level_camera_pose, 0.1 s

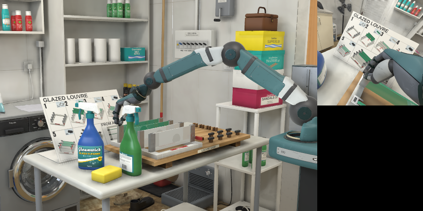R -171 359 1692, -27 94 -20, -72 -6 69, 9, tips 15 35 124, 21 59 125, 4 58 125. Base. Camera 520, 0 17 99, 100 -1 0
R457590673473594480428494569009t500500500i500500500m500500500 B500500500

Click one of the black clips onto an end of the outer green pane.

R457590673473594480428494569000t501516494i499490496m500494497
